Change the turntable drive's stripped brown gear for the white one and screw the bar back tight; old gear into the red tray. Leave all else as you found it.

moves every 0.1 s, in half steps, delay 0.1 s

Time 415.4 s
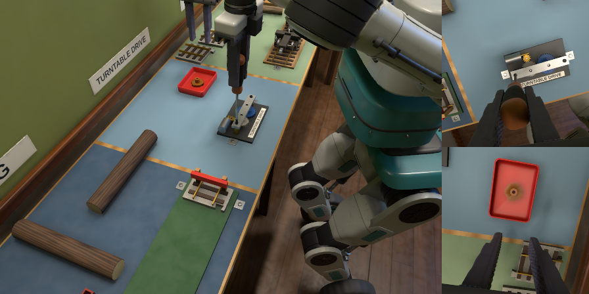C547 R481636486500600500407500537040e544561525 L507621410499600500568501574029e528545338

L500508500500616500500e487530492
L500508500500616500500e488530494
L499508498502614499500e488530494
L499508498502614499500e488530494
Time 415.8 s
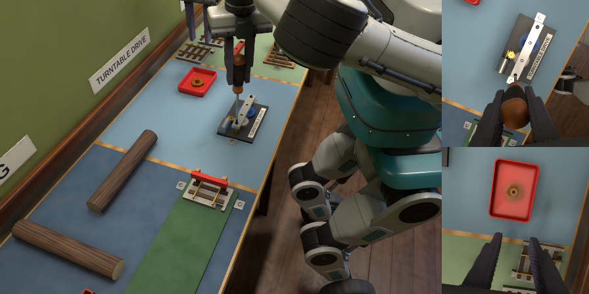C547 R481636486500600500407500537040e544561525 L507621410499600500600501497029e525551337

L500508500500616500500e489528496
L500508500500616500500e490526497
L500508500500616500500e492526496
L500508497500616500500e492526493
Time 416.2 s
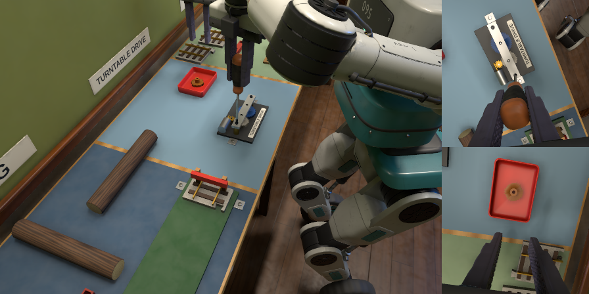C547 R481636486500600500407500537040e544561525 L507621410500600500564500423029e524556337

L500508497500616500500e492526493
L499508498500616500500e494524495
L499508498500608500500e495520496
L499508498500568500500
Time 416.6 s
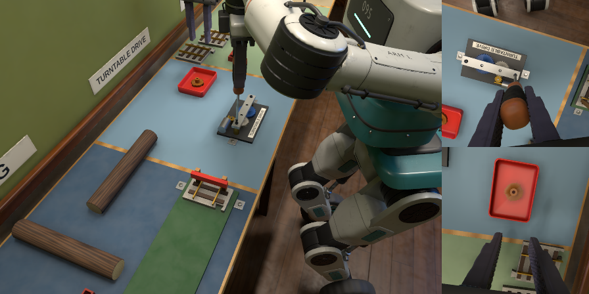C547 R481636486500600500407500537040e544561525 L507621410500600500484500401029e522560336

L499508498500526500500
hold
hold
L499496498500498500500
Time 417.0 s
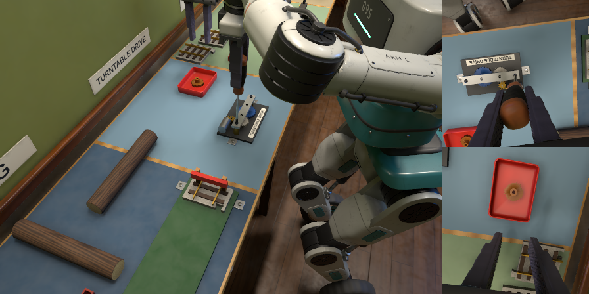C547 R481636486500600500407500537040e544561525 L507621409500600500465500407029e522560336

L499486498500488500500
L500484500500452500500
L501492502500414500500e505480504
L500500503500396500500e507478502
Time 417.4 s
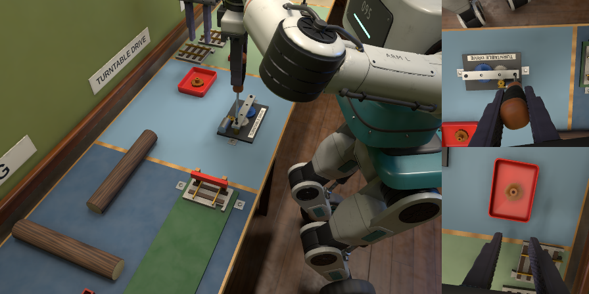C547 R481636486500600500407500537040e544561525 L507619409500600500489500401029e523558336

L498500501500390500500
L500500500502388499500e507480500
L498500501500386500500
L498500501500386500500
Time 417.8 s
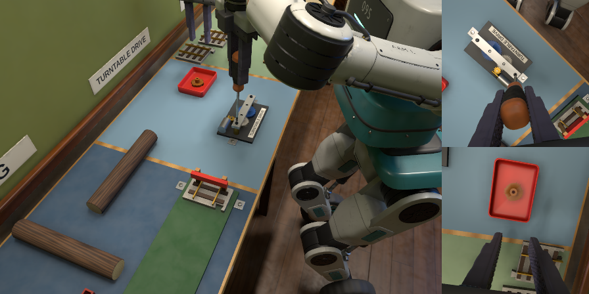C547 R481636486500600500407500537040e544561525 L507619410500600500567500425029e524553337

L498500501500386500500e510476503
L500500500500388500500
L500498500500388500500e511474504
L500500500500386500500
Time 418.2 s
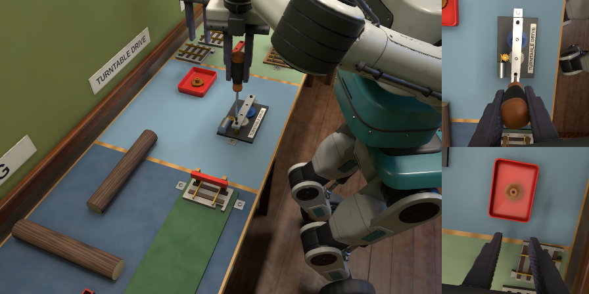C547 R481636486500600500407500537040e544561525 L507619410500600500600500501029e527548337

L497500500500386500500e514472505
L499500498500388500500
L500500500500388500500e515472506
L500500500500386500500
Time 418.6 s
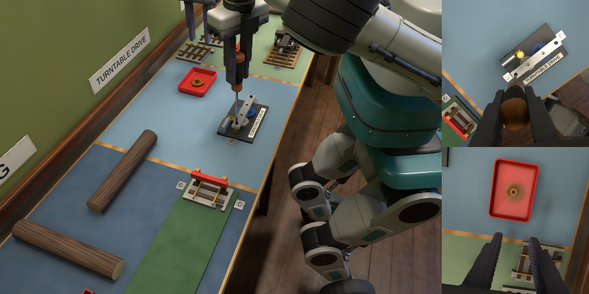C547 R481636486500600500407500537040e544561525 L507619410500600500565500576029e529542339

L500498500500386500500e519470508
L499500498501388502500
L499500498501388502500e520468510
L502500499502386499500
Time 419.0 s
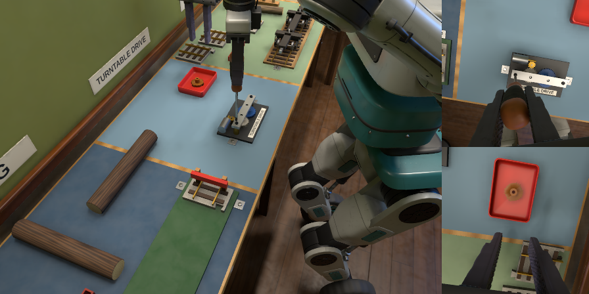C547 R481636486500600500407500537040e544561525 L507619410500600500485500599029e534536341

L502500499502386499500e522468516
L502500499500388500500
L500500500500396500500
L500510500500434500500
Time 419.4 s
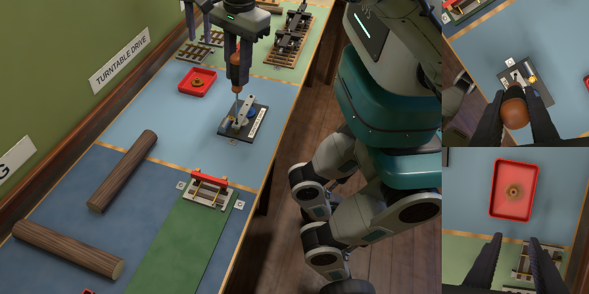C547 R481636486500600500407500537040e544561525 L507619409500600500416500554029e538530345

L500518500500484500500e502498509
L500514500500544500500e490512497
L500508500500590500500e478526484
L498508501500612500500e474534479
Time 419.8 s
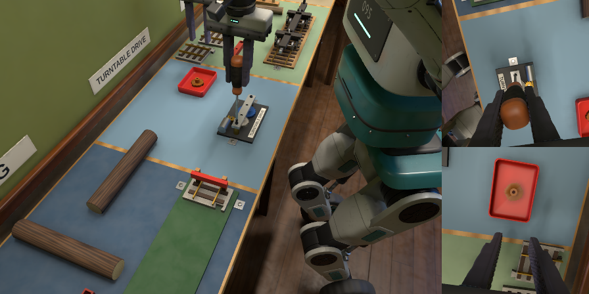C547 R481636486500600500407500537040e544561525 L507621409500600500418500557029e537531344

L498508501500616500500e474536479
L500508500500616500500e475538481
L499508498500616500500e477536483
L499508498500616500500e479534486
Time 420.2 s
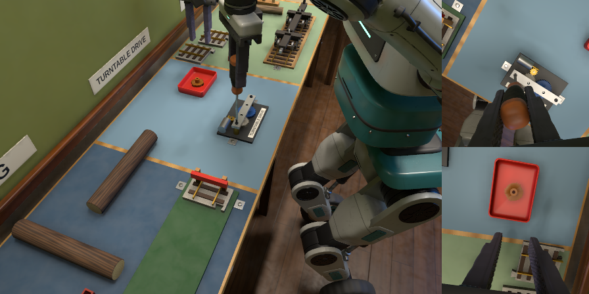C547 R481636486500600500407500537040e544561525 L507621410499600500489500599029e532538340

L498508501500616500500e480534487
L500508500500616500500e483532491
L500508500500616500500e483532491
L500508500500616500500e484534492
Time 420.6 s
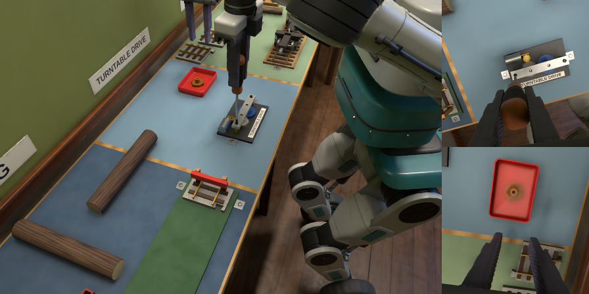C547 R481636486500600500407500537040e544561525 L507621410500600500568500574029e528545338

L500508500500616500500e485532494
L500508500500614500500e487530492
L499508498500614500500e487530492
L499508498500616500500e488530494
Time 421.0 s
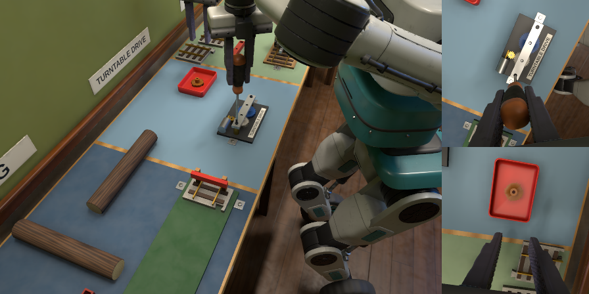C547 R481636486500600500407500537040e544561525 L507621410499600500600501498029e526550337

L499508498500616500500e491526494
L499508498500616500500e491526494
L499508498500616500500e491528494
L499508498500616500500e492526496
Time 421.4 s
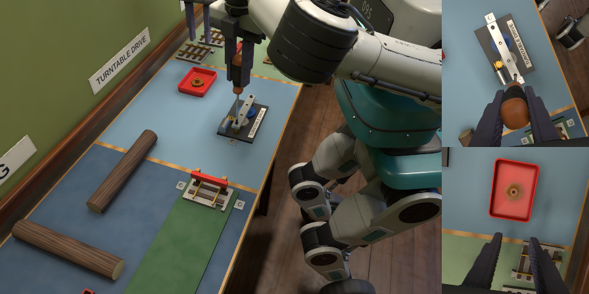C547 R481636486500600500407500537040e544561525 L507621410500600500563500423029e524555337

L499508498500616500500e492526496
L499508498500616500500e492526496
L499508498500608500500e494524495
L499508498500568500500e496514495
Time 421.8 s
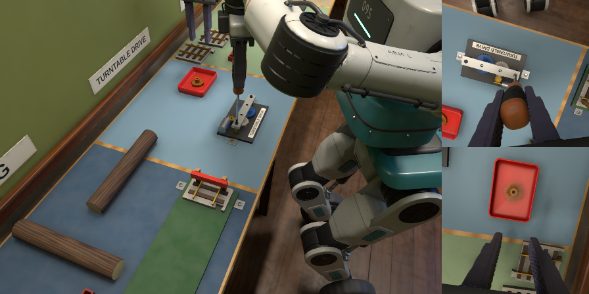C547 R481636486500600500407500537040e544561525 L507621410500600500484500401029e522560336

L499508498500526500500
hold
hold
L499496498500498500500
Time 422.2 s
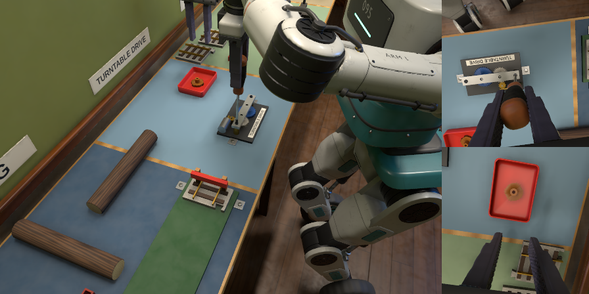C547 R481636486500600500407500537040e544561525 L507621409500600500464500407029e522560336

L499486498500488500500
L500484500500452500500
L501492502500414500500e506482501
L500500503500394500500e508476501
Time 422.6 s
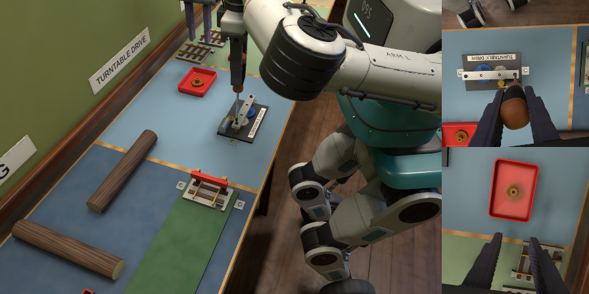C547 R481636486500600500407500537040e544561525 L507619409500600500489500401029e523557336

L498500501500390500500
L500500500500388500500
L498500501501386502500e508478501
L500500500500386500500
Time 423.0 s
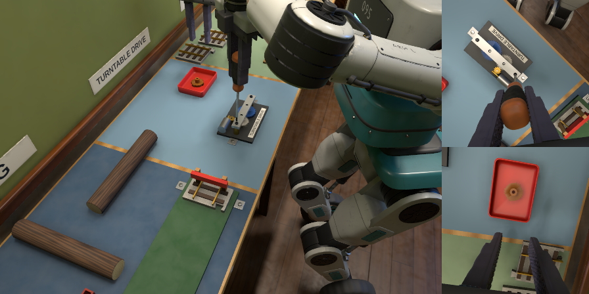C547 R481636486500600500407500537040e544561525 L507619410500600500567500425029e525553337

L500498500500388500500e510474503
L498500501500388500500
L498500501500386500500e512474506
L500500500500386500500
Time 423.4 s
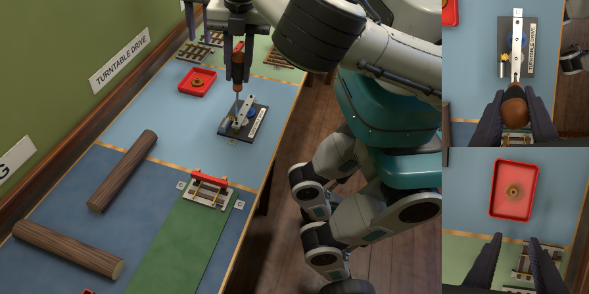C547 R481636486500600500407500537040e544561525 L507619410500600500600500501029e527548338

L500500500500388500500e514472505
L500500500502388499500
L499500498500386500500e515472506
L499500498500386500500
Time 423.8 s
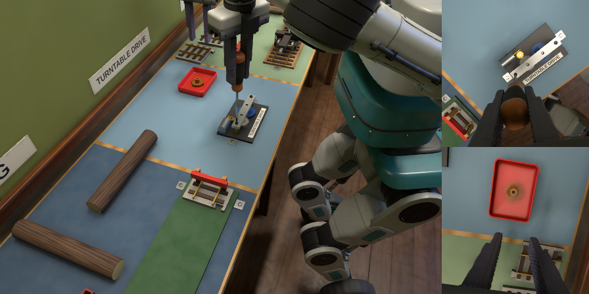C547 R481636486500600500407500537040e544561525 L507619410500600500564500576029e530542339

L500500500500388500500e518468511
L499500498500388500500
L499498498501386502500
L502500499501386502500e524468515
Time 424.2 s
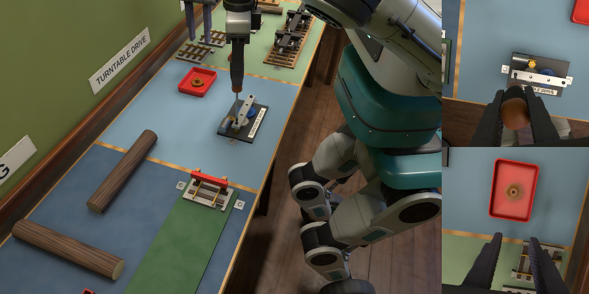C547 R481636486500600500407500537040e544561525 L507619410500600500484500599029e534535341

L502500499500388500500
L500500500500388500500e524468522
L500500500500394500500e514482512
L502510499500434500500
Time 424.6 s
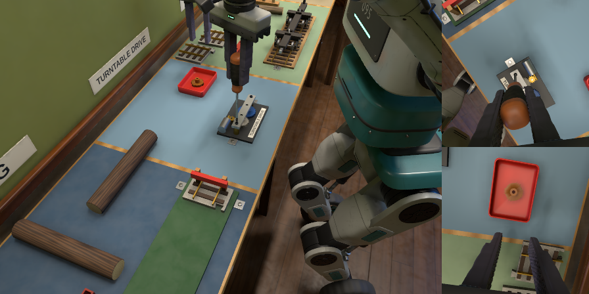C547 R481636486500600500407500537040e544561525 L507619409500600500416500553029e538529345

L500518500502484499500
L500514500500544500500
L500508500500590500500
L497508500500612500500
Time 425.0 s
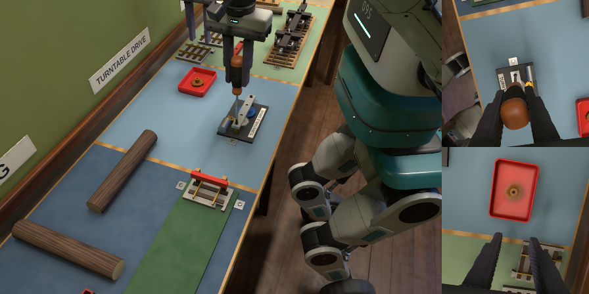C547 R481636486500600500407500537040e544561525 L507621410499600499418500557029e535533343

L497508500502616499500e475536481
L498508501500616500500e479532486
L500508500500616500500e480532487
L500508500500616500500e480534487
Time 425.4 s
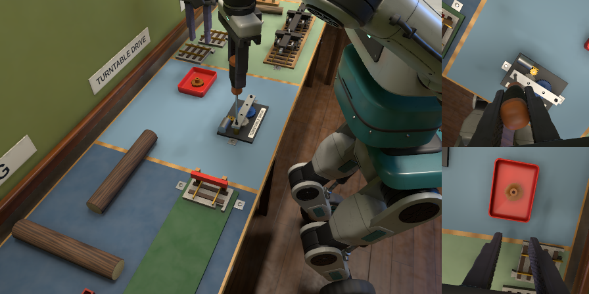C547 R481636486500600500407500537040e544561525 L507621410500600500489500599029e531540340

L500508500500616500500e482534489
L500508500500616500500e484532492
L500508500500616500500e484532492
L500508500500616500500e485532494
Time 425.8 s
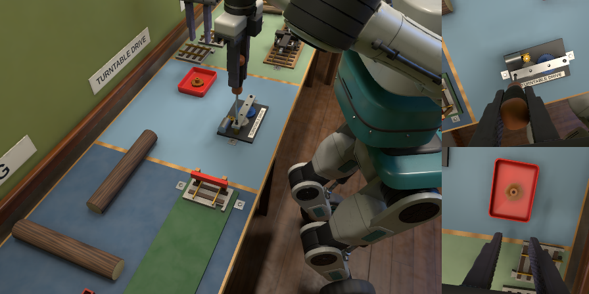C547 R481636486500600500407500537040e544561525 L507621410500600500568500574029e528546338

L500508500500616500500e486530495
L500508500500614500500e488528494
L500508500500614500500e488528494
L499508498500616500500e490528493
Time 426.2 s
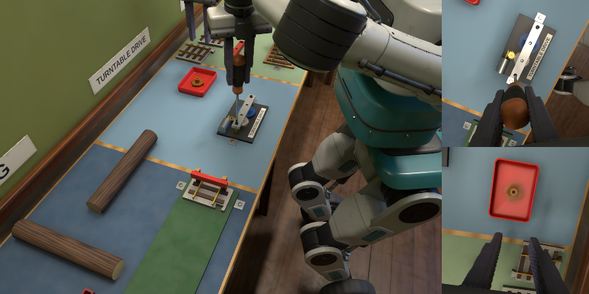C547 R481636486500600500407500537040e544561525 L507621410500600500600500498029e525551337

L499508498500616500500e491528494
L499508498500616500500e491526494
L499508498500616500500e491528494
L499508498500616500500e495516496
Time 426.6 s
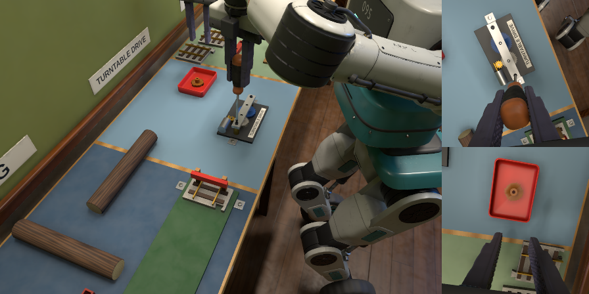C547 R481636486500600500407500537040e544561525 L507621410500600500563500423029e523556337

L499508498500616500500e498510497
L499508498500616500500e496516495
L499508498500608500500e495520496
L499508498500568500500
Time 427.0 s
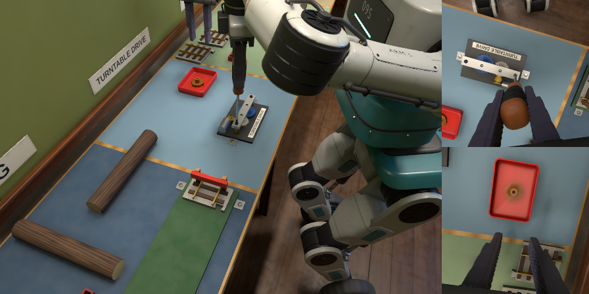C547 R481636486500600500407500537040e544561525 L507621410500600500484500401029e523559336

L500508500501526502500
hold
hold
L497496500500498500500
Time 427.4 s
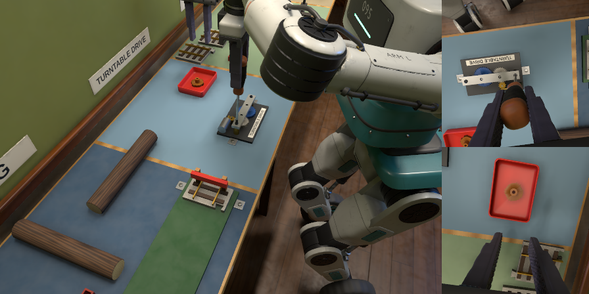C547 R481636486500600500407500537040e544561525 L507621409500600500464500407029e523559336

L500486500500488500500
L500484500500452500500
L500492500500414500500e506480501
L498500501500396500500e508476501
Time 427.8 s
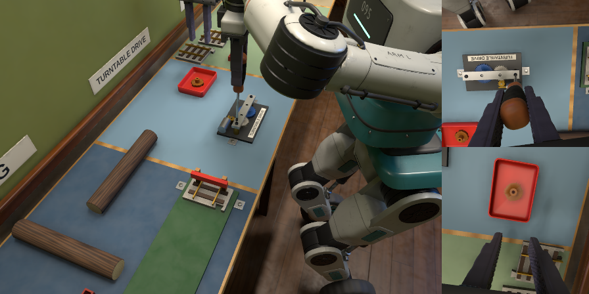C547 R481636486500600500407500537040e544561525 L507619409500600500489500401029e523557336

L500500503500390500500
L500500503500388500500
L500500500500386500500e508476501
L500500500500386500500
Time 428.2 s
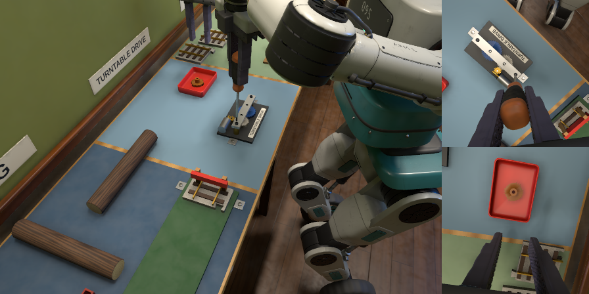C547 R481636486500600500407500537040e544561525 L507619410500600500566500425029e525552337

L500500500500386500500e511474504
L498500501500388500500
L498498501500388500500e512474506
L500500500500386500500
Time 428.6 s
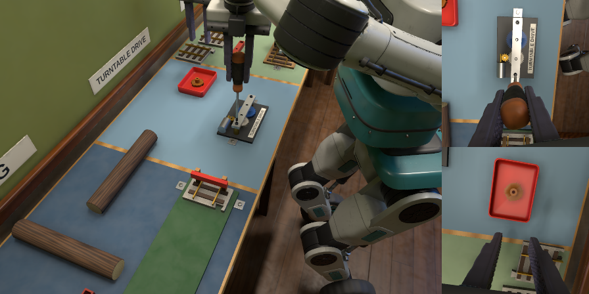C547 R481636486500600500407500537040e544561525 L507619410500600500600500501029e527547338

L499500498500386500500e514472505
L499500498500388500500
L497500500500388500500e516470508
L500500500500386500500
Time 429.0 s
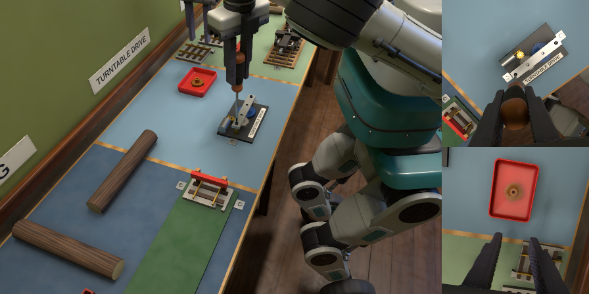C547 R481636486500600500407500537040e544561525 L507619410500600500565500576029e530541340

L500498500500386500500e520468510
L500500497500388500500
L499500498501388502500e522468513
L500500500501386502500
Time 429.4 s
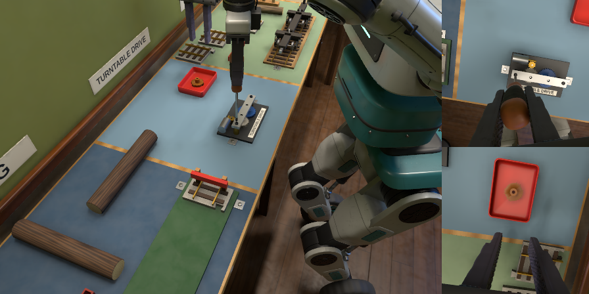C547 R481636486500600500407500537040e544561525 L507620409500600500484500599029e535534342

L502500499500386500500e525468519
L502500499500388500500
L500500500500396500500e512488509
L500510500500434500500
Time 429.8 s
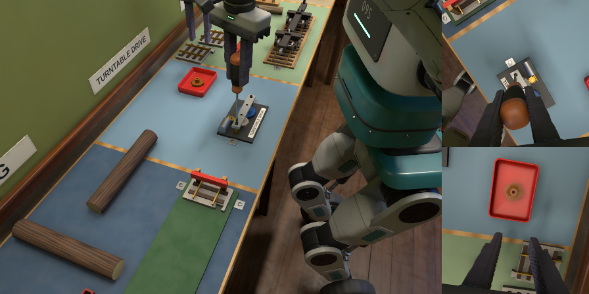C547 R481636486500600500407500537040e544561525 L507620409500600500416500554029e539529346

L499518498500484500500
L500514500500544500500
L500508500500590500500
L500508500502612499500e474532479
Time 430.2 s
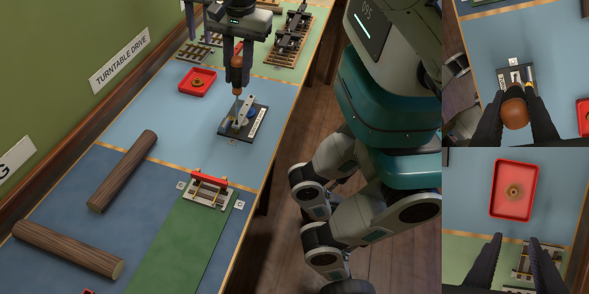C547 R481636486500600500407500537040e544561525 L507621409499600499418500557029e536532344

L497508500502616499500e475532481
L498508501500616500500e477536483
L500508500500616500500e478536484
L500508500500616500500e480534487
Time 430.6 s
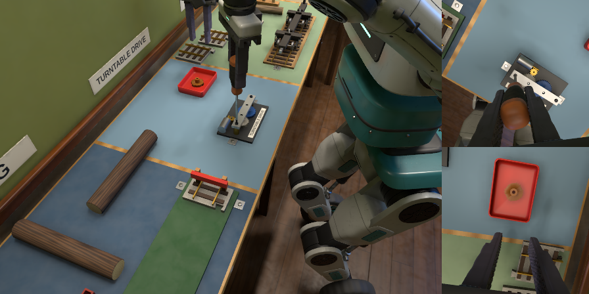C547 R481636486500600500407500537040e544561525 L507621410500600500489500599029e532539340

L500508500500614500500e480534490
L500508500500614500500e482534489
L500508500500616500500e483532491
L500508500500616500500e485530494
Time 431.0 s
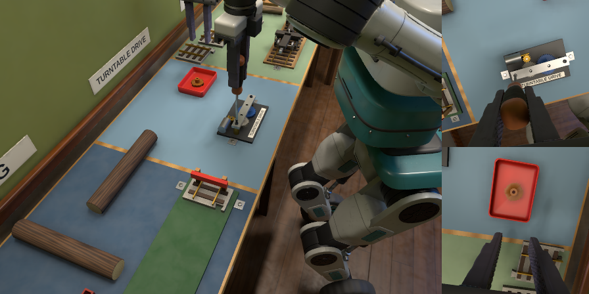C547 R481636486500600500407500537040e544561525 L507621410500600500567500574029e528545338

L500508500500616500500e487530492
L500508500500616500500e487530492
L500508500500616500500e488530494
L499508498500616500500e490528493
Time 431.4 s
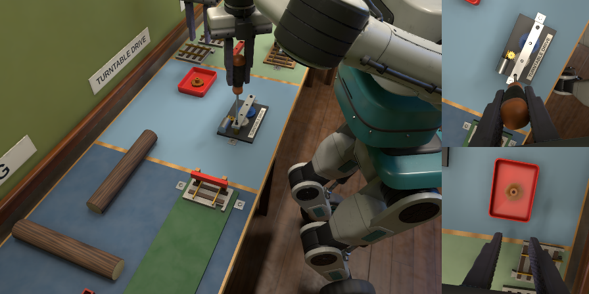C547 R481636486500600500407500537040e544561525 L507621410500600500600500497029e526551337

L499508498500616500500e490528493
L499508498500616500500e491526494
L500508497500616500500e492524496
L500508497500616500500e494522495
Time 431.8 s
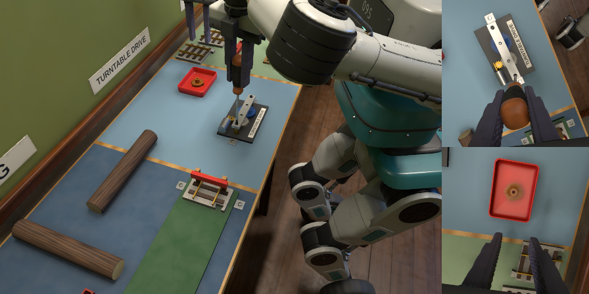C547 R481636486500600500407500537040e544561525 L507621410500600500563500423029e524555337

L499508498500616500500e496514495
L499508498500616500500e496514495
L499508498500608500500e495518496
L499508498500568500500
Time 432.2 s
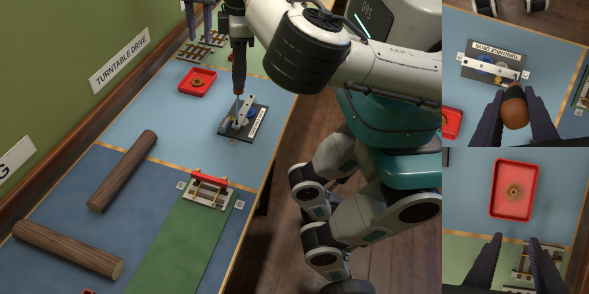C547 R481636486500600500407500537040e544561525 L507621410500600500484500401029e523558336

hold
L500508500500506500500
hold
hold
